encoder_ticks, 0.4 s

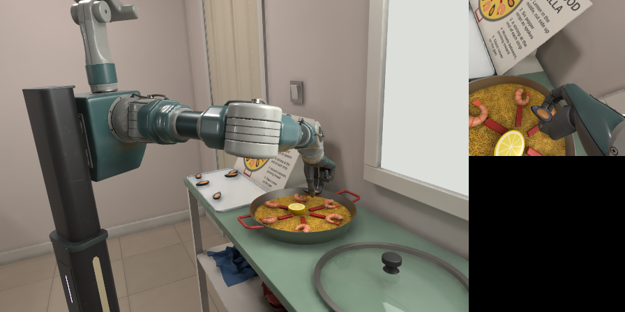R joints 79 100 -94 112 79 -40 12, 431 -434 81, -1 1 -100, 100 8 -1, 23, tips 14 28 124, 24 66 125, 6 67 125, -10 42 57, -22 41 52. Torso joints 701. Base. Camera -451 -848 475, 75 61 -27, 61 -79 -7
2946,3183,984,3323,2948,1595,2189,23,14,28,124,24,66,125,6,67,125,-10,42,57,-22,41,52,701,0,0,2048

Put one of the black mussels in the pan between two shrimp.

3002,3168,923,3086,3366,1543,1566,9,16,33,123,24,63,124,6,65,124,-10,42,57,-21,40,53,701,0,0,2048
